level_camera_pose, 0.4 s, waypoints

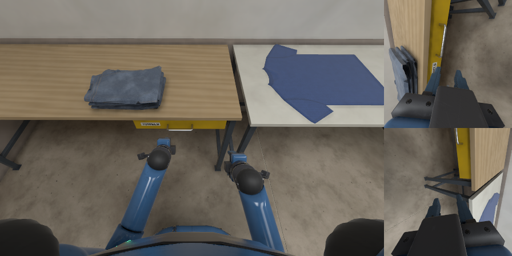R 163 669 315, -1 75 67, 0 -67 75, 41. L -114 716 413, 0 71 70, 0 70 -71, 36. Base. Head 0 55. Camera 1545, 0 82 57, 100 0 0
R541667329499575567500433575041 L472679353500571570500570429036 B500500500 E500500

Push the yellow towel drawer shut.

R541667329500575566500434575041 L465673342500570571500571430036 E501500
